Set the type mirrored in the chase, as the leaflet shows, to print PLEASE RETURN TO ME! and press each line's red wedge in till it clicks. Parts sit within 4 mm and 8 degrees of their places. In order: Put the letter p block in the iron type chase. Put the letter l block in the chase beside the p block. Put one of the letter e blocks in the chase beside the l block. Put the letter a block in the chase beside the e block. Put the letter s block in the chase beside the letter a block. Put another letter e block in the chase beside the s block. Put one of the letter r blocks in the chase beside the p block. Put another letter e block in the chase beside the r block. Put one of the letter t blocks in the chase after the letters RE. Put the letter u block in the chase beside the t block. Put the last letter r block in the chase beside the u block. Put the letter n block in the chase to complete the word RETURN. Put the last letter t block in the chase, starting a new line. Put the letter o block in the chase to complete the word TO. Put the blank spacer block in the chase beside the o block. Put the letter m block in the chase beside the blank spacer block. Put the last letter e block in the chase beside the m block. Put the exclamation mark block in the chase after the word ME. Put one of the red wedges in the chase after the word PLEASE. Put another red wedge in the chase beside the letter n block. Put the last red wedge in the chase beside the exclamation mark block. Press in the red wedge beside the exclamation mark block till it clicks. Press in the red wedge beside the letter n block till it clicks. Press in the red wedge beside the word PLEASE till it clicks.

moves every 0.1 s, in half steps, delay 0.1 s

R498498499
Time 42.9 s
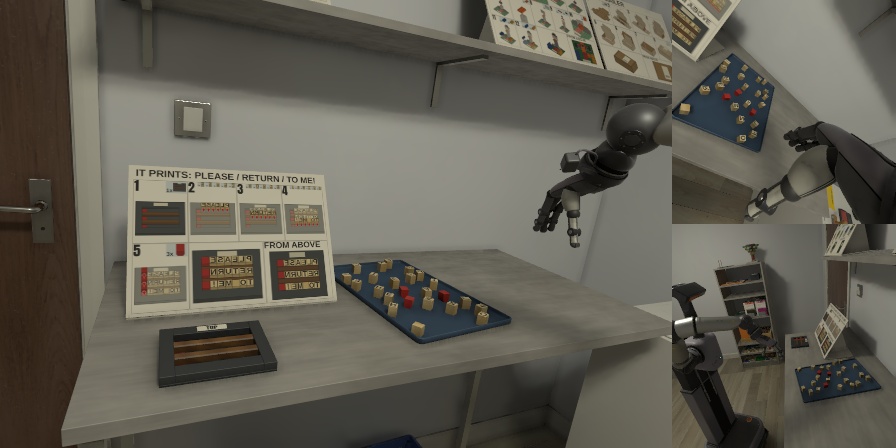C514 R598535417500600500493500600080t513490603i518589604m503590605r489590602e651483338

R498494499
R498482499e500482500
R498464499e500464500
R499446497e500450500
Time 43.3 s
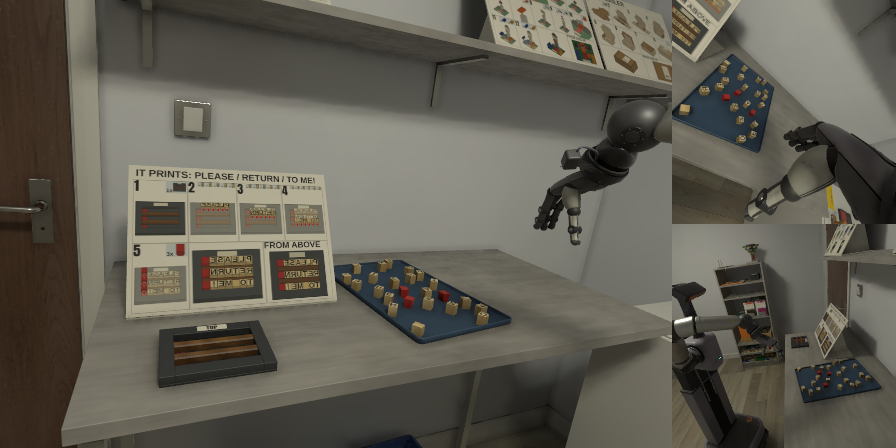C514 R598532417500600500493500600080t513490603i518589604m503590605r489590602e651480338

R497436497e499446497
R497440497e499448497
R498444499e498450499
R498452499e500452500
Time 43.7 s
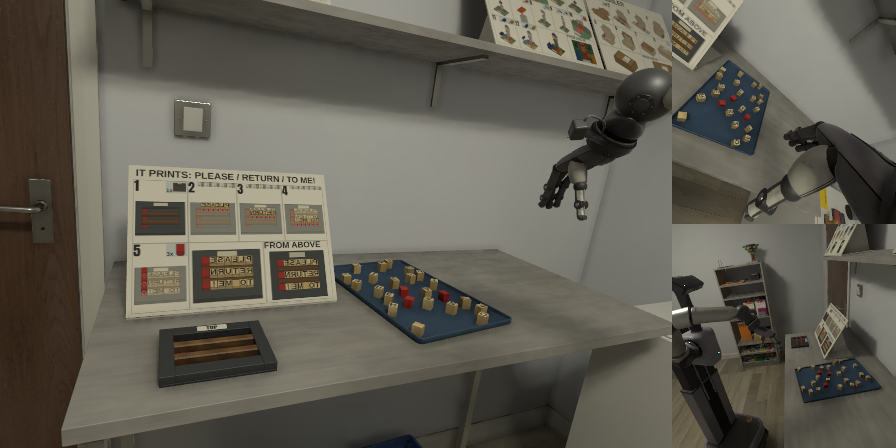C514 R598521417500600500493500600080t513490603i518589604m503590605r489590602e651471338

R498452499e500452500
R498456499e501452503
R498466499e501456503
hold
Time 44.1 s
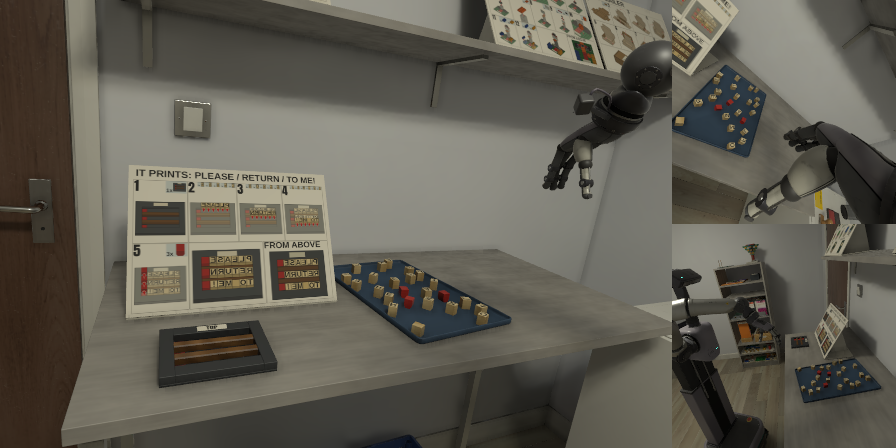C514 R598514417500600500493500600080t513490603i518589604m503590605r489590602e651463338

hold
hold
hold
hold
hold
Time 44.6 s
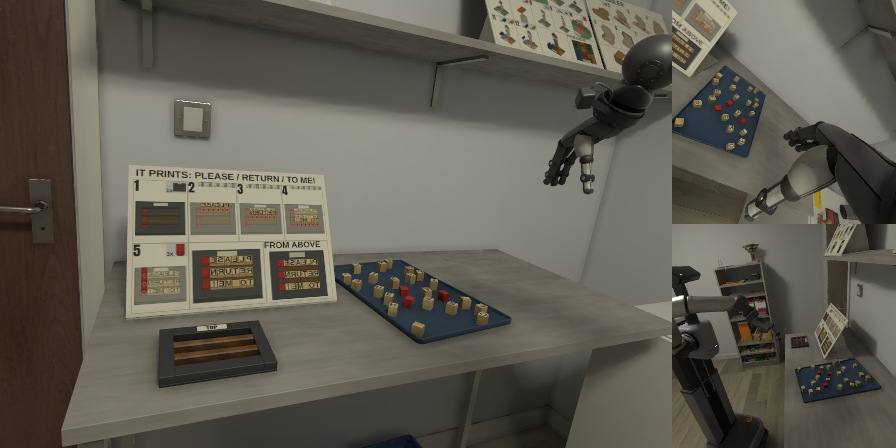C514 R598514417500600500493500600080t513490603i518589604m503589605r489590602e651461338

Ri499500500m500489500r500496501
Ri497500500m500467492r500476499
Ri496500500m501452473r501449481
Ri496500500m502459461r502449459
Rm502478465r503470458
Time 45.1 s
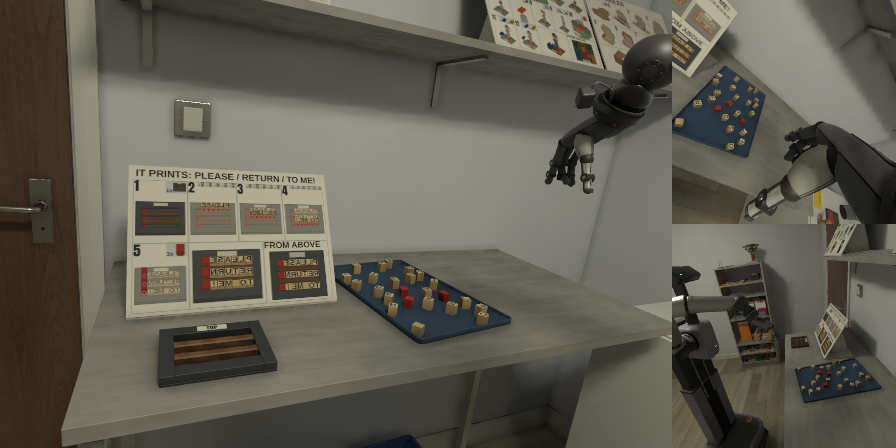C514 R598514417500600500493500600063t513490603i514589604m504543582r490542586e651461338

Rr502492471
Rm500499493r500499488
Rm500500498r500500495
B501500501
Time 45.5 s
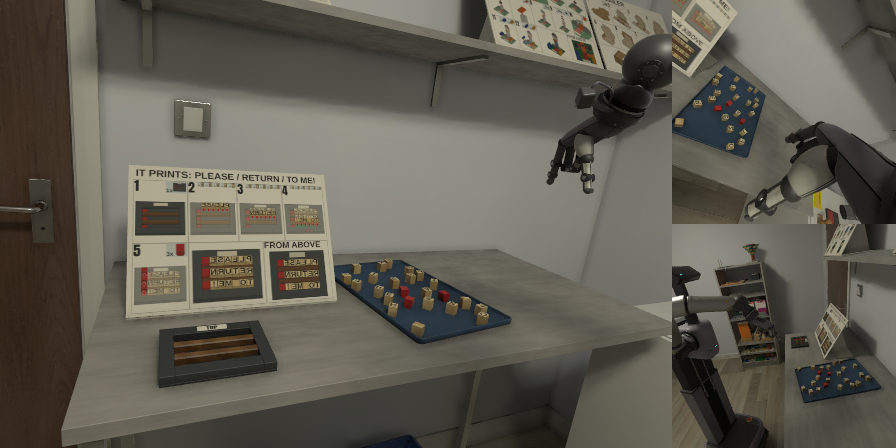C514 R598514417500600500493500600060t513489603i513588604m505537563r492534557e651461338

Rr500500499 B503499507
B507499517
B512498527
B517498536
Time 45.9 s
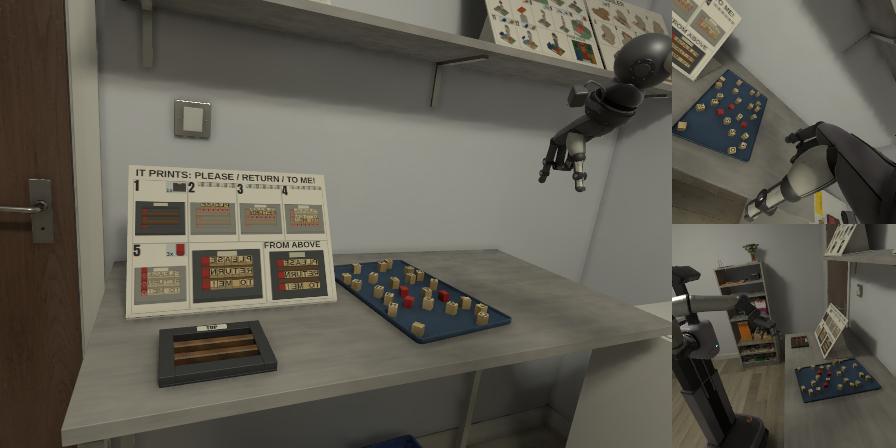C514 R592513420500600500488500599060t513489603i513588604m505537563r492534556e648461344

B521497545
B524497553
B527497560
B531497566
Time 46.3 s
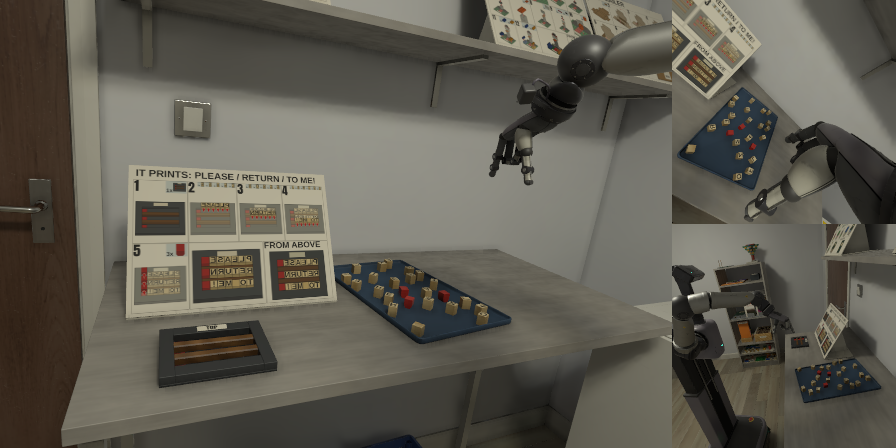C514 R567513430500600500471500596060t513489603i513588604m505537563r492534556e638461362

B533496571
B535496575
B536497578
B536497580
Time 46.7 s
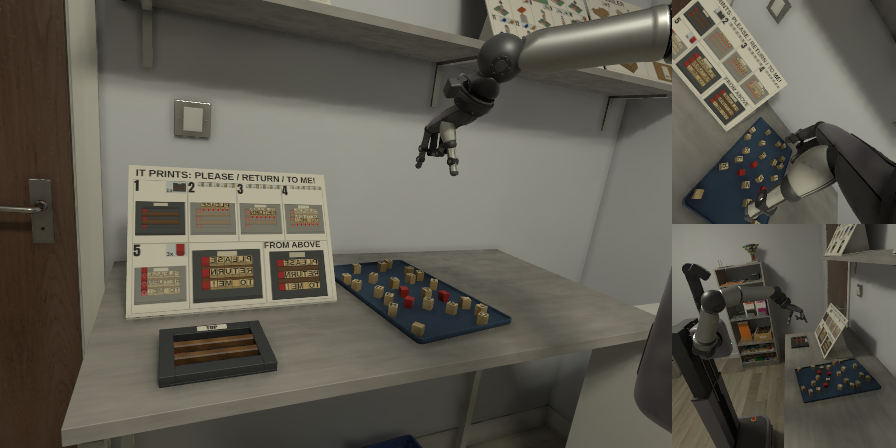C514 R533514435500600500449500586060t513489603i513588604m505537563r492534556e618461385

B536496581
B536496580
B536496577
B534497573
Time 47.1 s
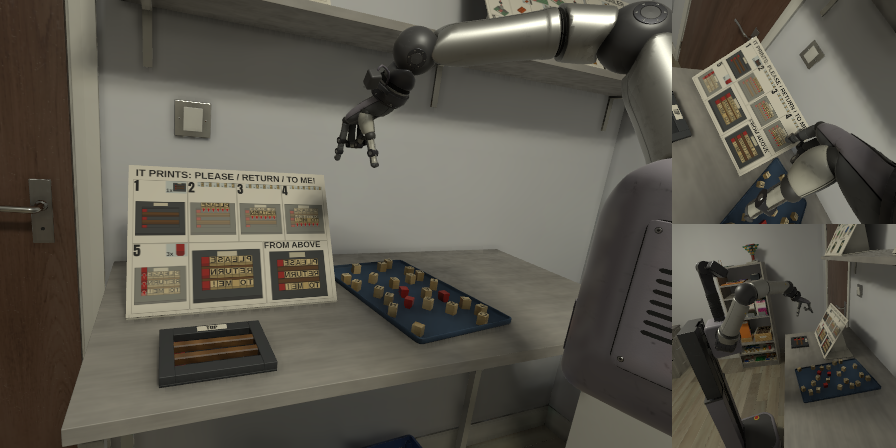C514 R502514433500600500432500574060t513489603i513588604m505537563r492534556e592461403

B532497569
R499498494 B529497563
B525497557
B522497549
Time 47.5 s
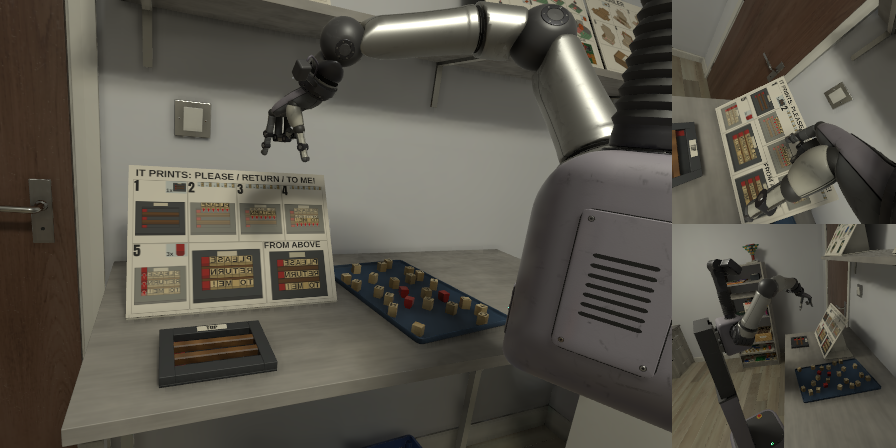C514 R474514425500600500419500559060t513489603i513588604m505537563r492534556e568461413

B519497540
B514498531
B510499522
B505499513
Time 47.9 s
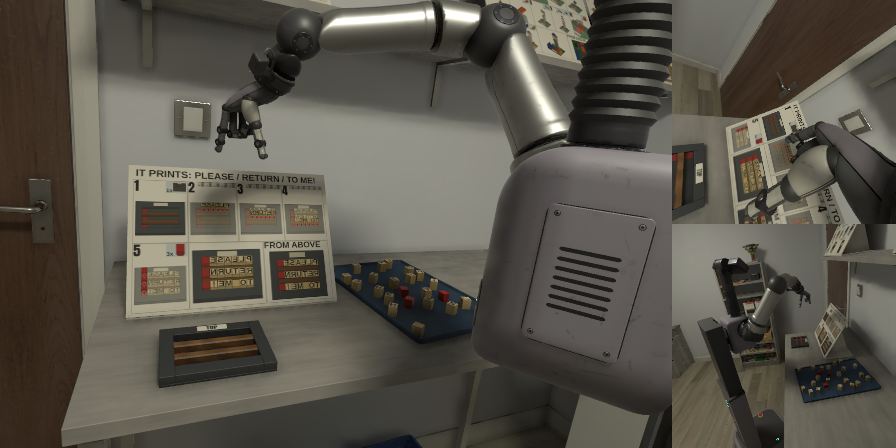C514 R460514419500600500414500551060t513489603i513588604m505537563r492534556e555461417

hold
hold
hold
hold
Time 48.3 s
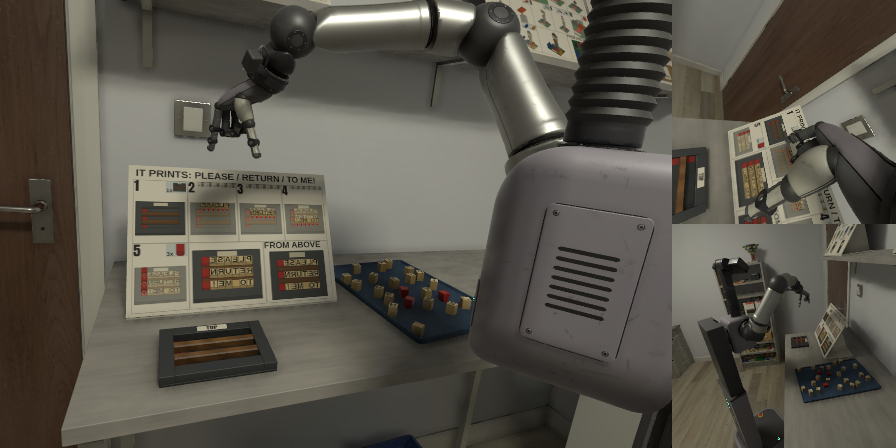C514 R460513418500600500413500550060t513489603i513588604m505537563r492534556e555461417

hold
hold
hold
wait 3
R517510513509516492500t500506501i500493501
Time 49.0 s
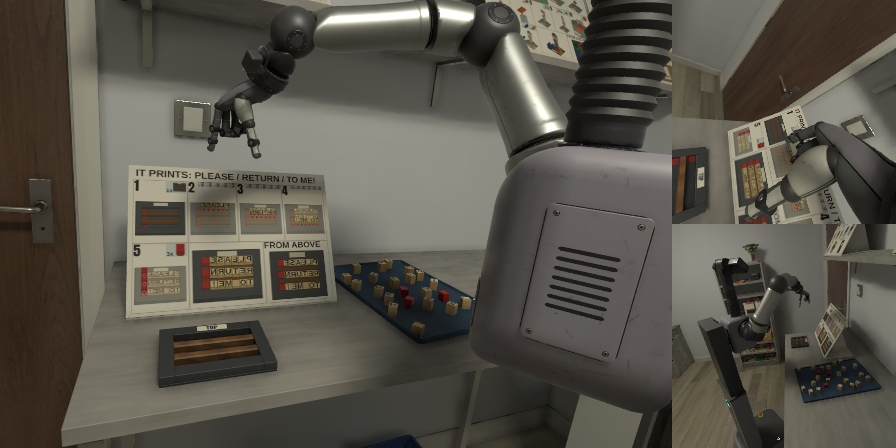C514 R460514418500600500413500550060t513489603i513588604m505537563r492534556e555461417

R538524530517534483500t500512501i500488501
R562544550524548475500t500512501i500488501
R580560563525554471500t500513500
R593570575523554471500t500512500i500493499e494490479
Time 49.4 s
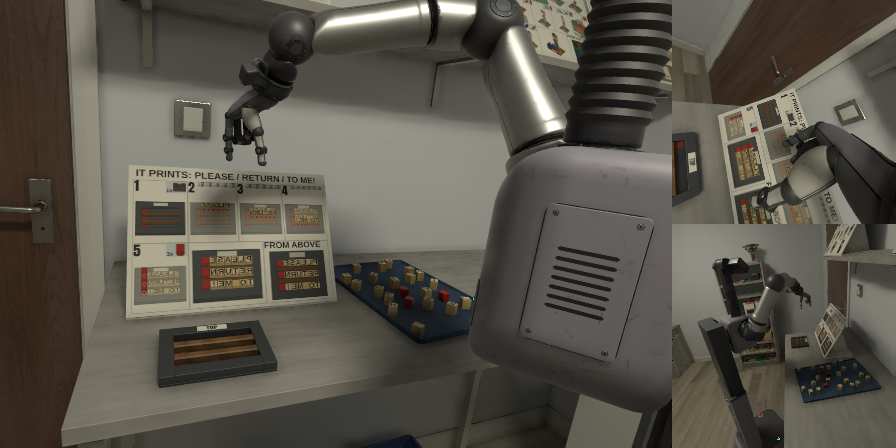C514 R469521426514599510429503570040t513502605i513574606m505537563r492534556e554458411

R600574580518550474500t500512500i500491499e497498494
R604572583514546477500t500512500i500490500e503502508
R607570584511540480500t500501500i500499500e508504513
R609568584507536484500t500509499i500491499m500500499r500500499e514506522
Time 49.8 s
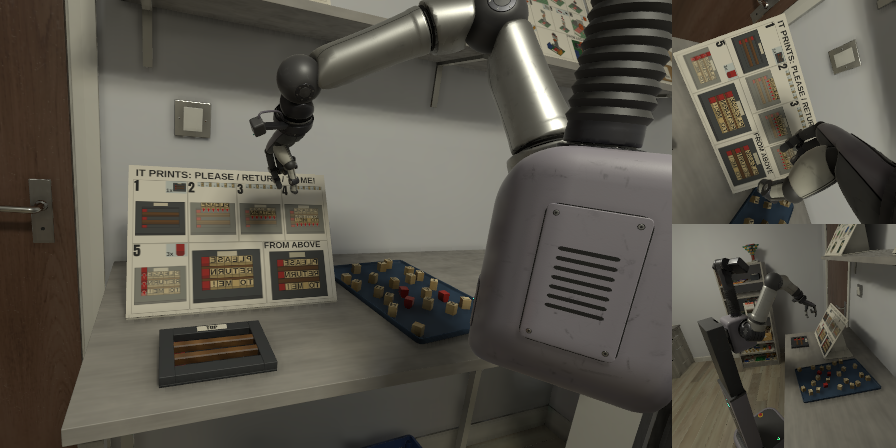C514 R485532439530595512450504586024t513514605i513565605m505537563r492534556e554458411

R609566584506532487500t499500500i500496500m500500499r500500499e519508527
R609564586504528489500t500503500i500495500m499500500r500501500e524512532
R609562588504524491500t501508499i501491499m500500499r500500499e527514536
R609560588503522495500t502523494i503477493m500500498r500500498e531516537
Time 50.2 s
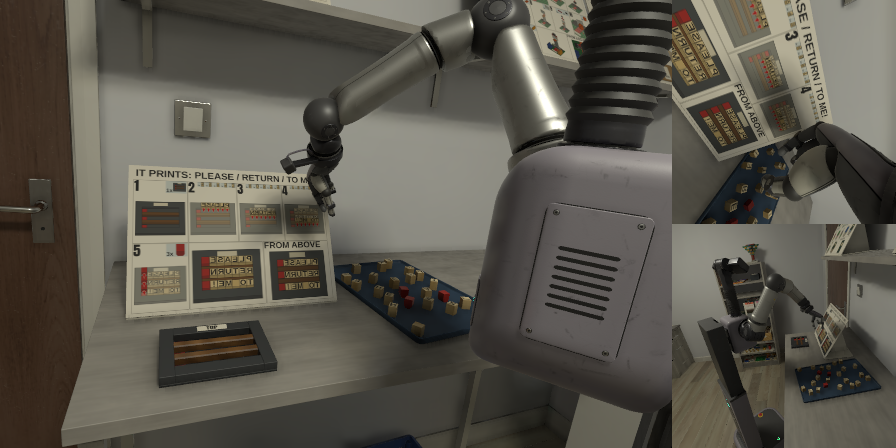C514 R505544455539592509468505594019t512517604i513561605m505537562r492534555e558460417

R609558588504518497500t500505499i500495499m501500500r500499500e533518539
R610556590502516500500t499494501i498508501m500500501r500500501e538520540
R608554590502514502500i498515504e540524542
R608554592503514504500e540528544
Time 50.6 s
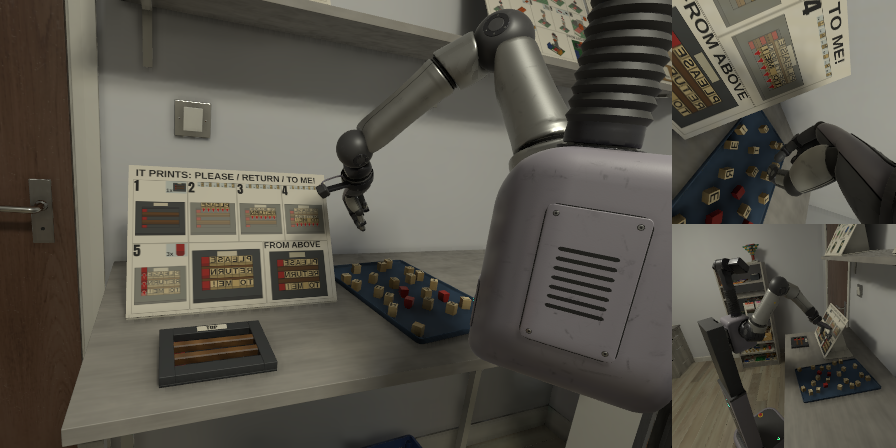C514 R525555471541591505479504598009t513524603i513555604m505537562r492534555e565463424

R608554592503512504500e542532543
R608554592503510506500e544536543
R606554591503508506500e544540543
R599550586503506506500e544542539
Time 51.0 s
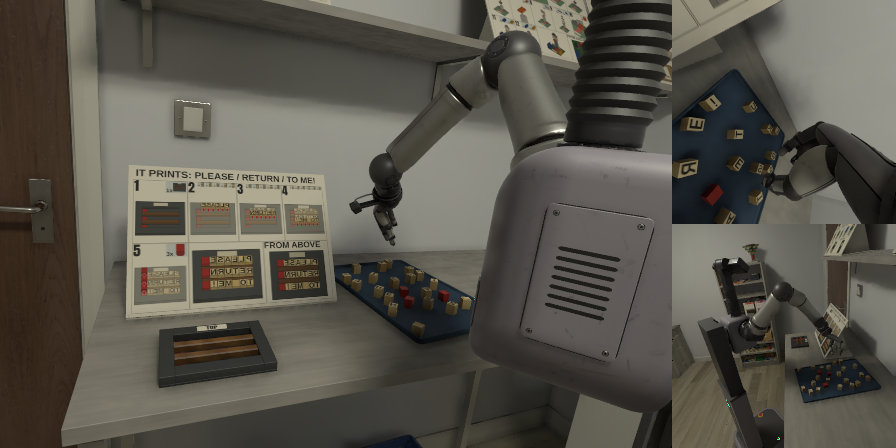C514 R546566490538592503486502599017t512518604i513560606m505537562r492534555e573470432

R592546579503504506500e539542536
R575542564503504506500e534540530
R558536549503502506500
R534524530
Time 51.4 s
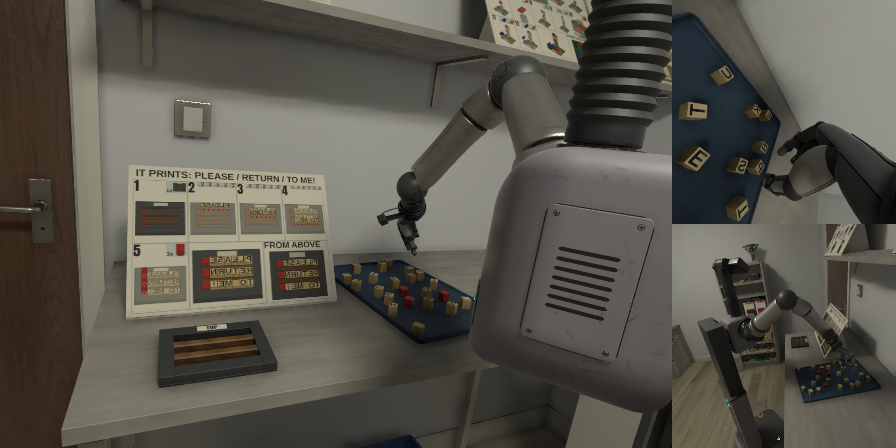C514 R560574503535594503489501599017t512518604i513560606m505537562r492534555e579477437

R517512515
hold
hold
hold
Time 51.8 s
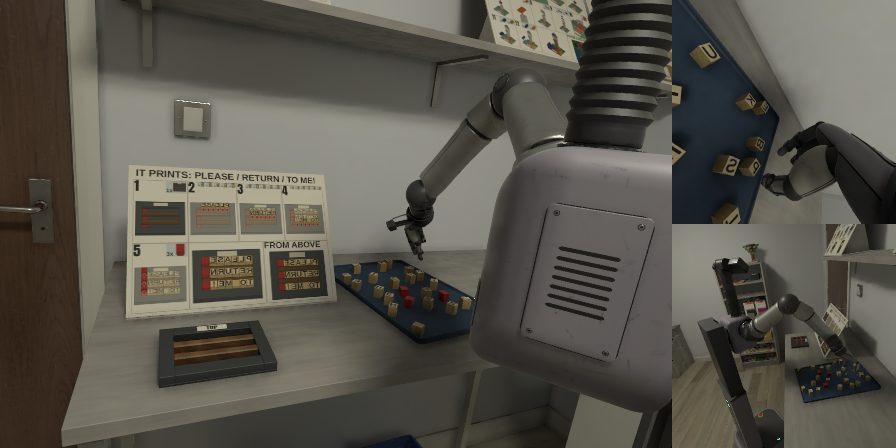C514 R563576505534594504489500599017t512518604i513560606m505537562r492534555e580478439

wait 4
R499496496
hold
R499496496
hold
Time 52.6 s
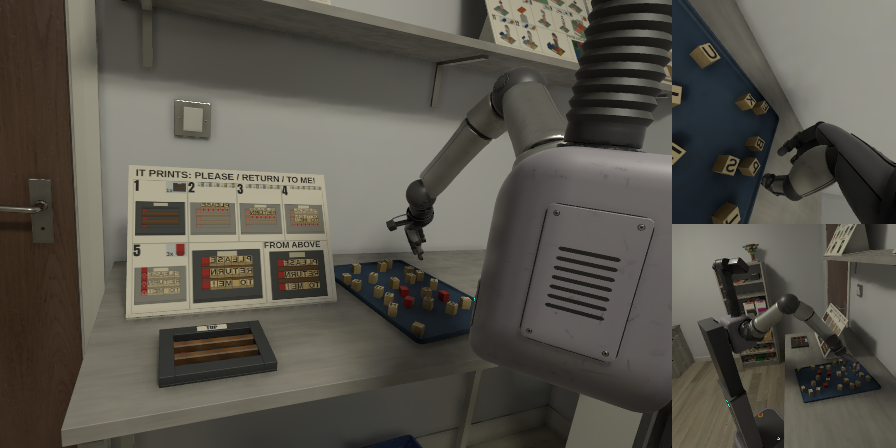C514 R563576505534594504489500599017t512518604i513560606m505537562r492534555e580478438

hold
E492502
E470508
E438516
E405525
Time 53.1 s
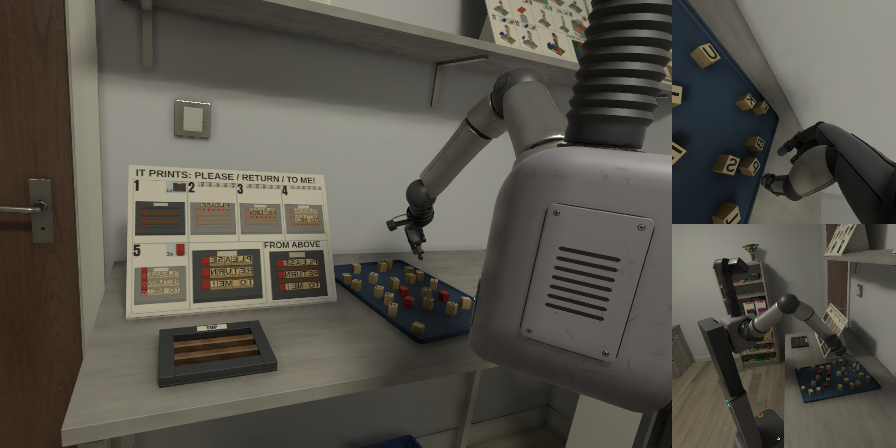C514 R562576505534594504489500599017t512518604i513560606m505537562r492534555e580478438

E380531
E369534
E374533
E394528
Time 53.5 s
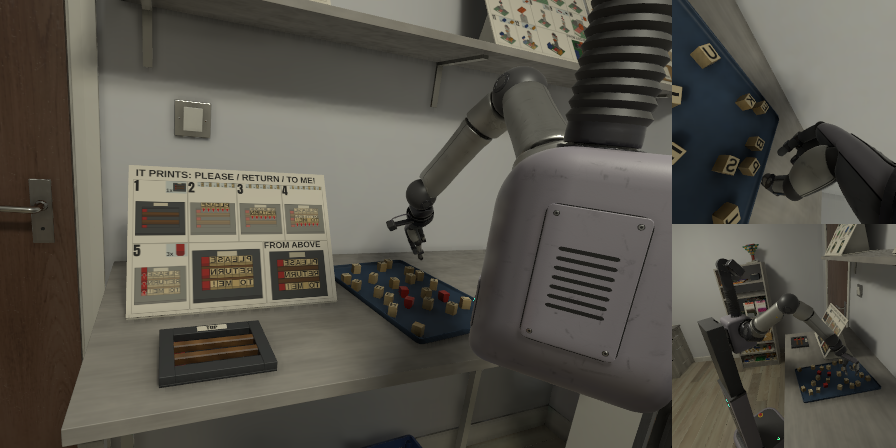C514 R562576505534594504489500599017t512518604i513560606m505537562r492534555e580478438

E426519
hold
hold
hold
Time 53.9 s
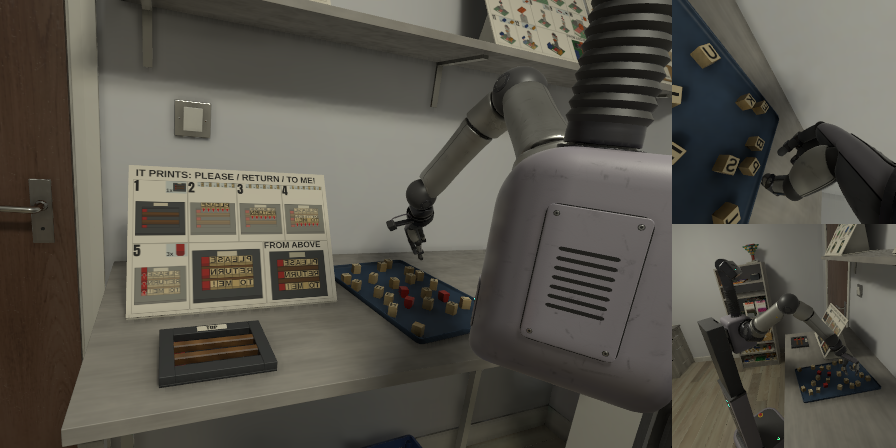C514 R563576505534594504489500599017t512518604i513560606m505537562r492534555e580478438

hold
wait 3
R504522502
R508546507502498501500
R514558508
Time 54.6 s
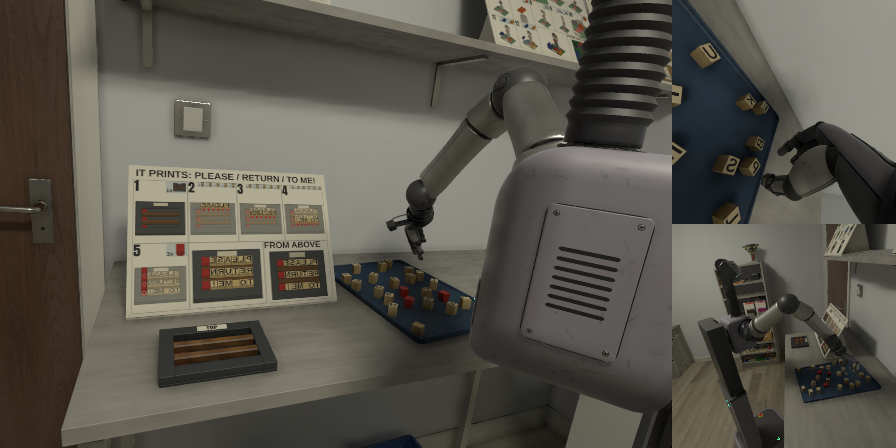C514 R563579505534594504489500599017t512518604i513560606m505537562r492534555e580481440

R515552506
R513538500500498500500
R510526499
R505514498
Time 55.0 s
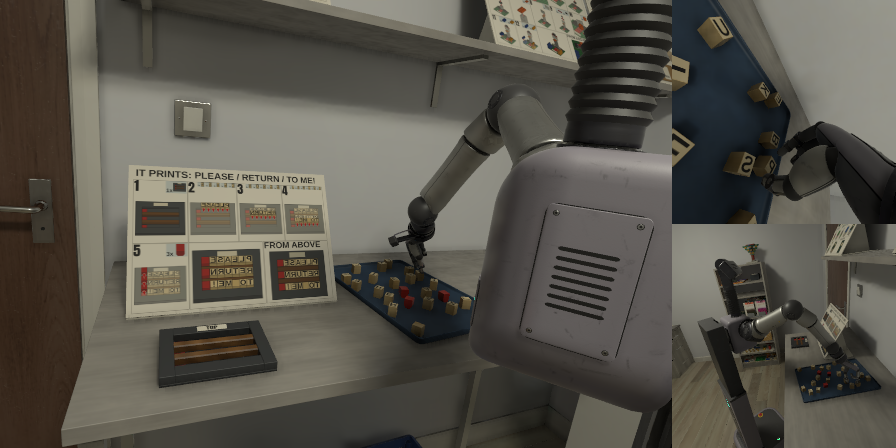C514 R566587506534594504487500599017t512518604i513560606m505537562r492534555e581486443

R501508498
hold
hold
hold
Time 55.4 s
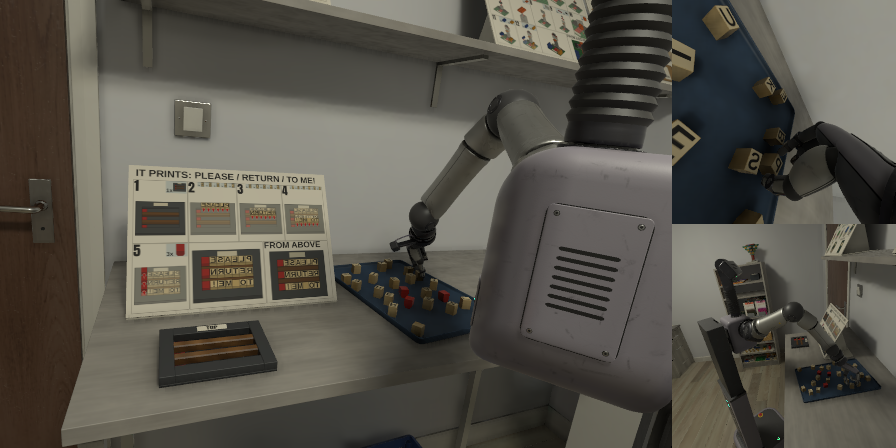C514 R566588506534594504487500599017t512518604i513560606m505537562r492534555e581487443

Rt501505500i500495500
Ri500494500
Rt500505500i500494499
Rt500504500i500493499
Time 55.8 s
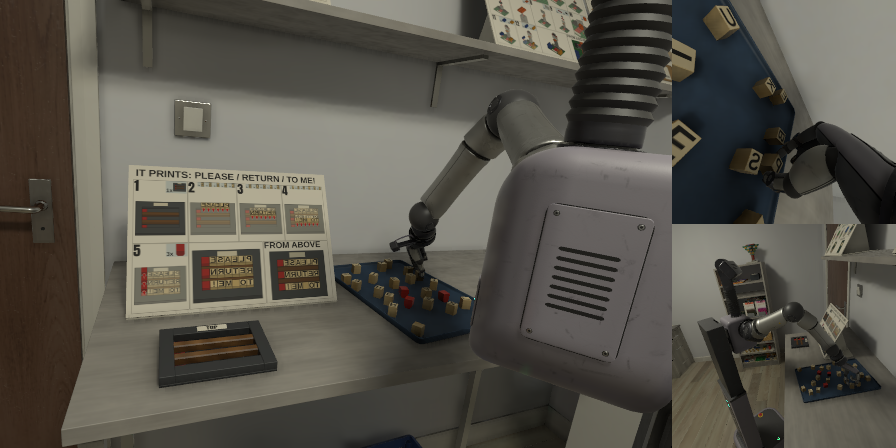C514 R566588506534594504487500599010t513523604i513555605m505537562r492534555e581487443

Rt500504500i500494500
Rt500500499i500499500
Rt500504499i500496499r500500499
Rt501509498i502492497m500500497r500500497
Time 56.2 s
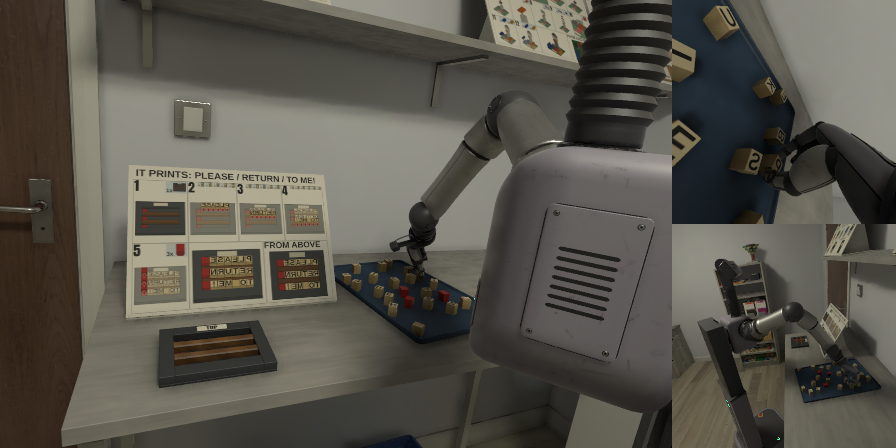C514 R566588506534594504487500599009t513523604i513553606m505537562r492534555e581487443

R501498498t501511497i502490496
R501490498
R501478498t501512497i501489497m500500497r500500498
R499464497r500500498
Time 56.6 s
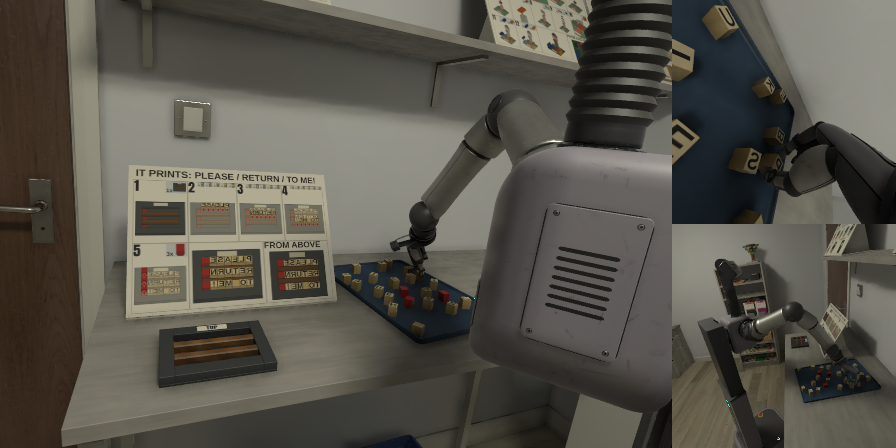C514 R566587506534594505487500599007t513525604i513552605m505537559r492534552e581486443

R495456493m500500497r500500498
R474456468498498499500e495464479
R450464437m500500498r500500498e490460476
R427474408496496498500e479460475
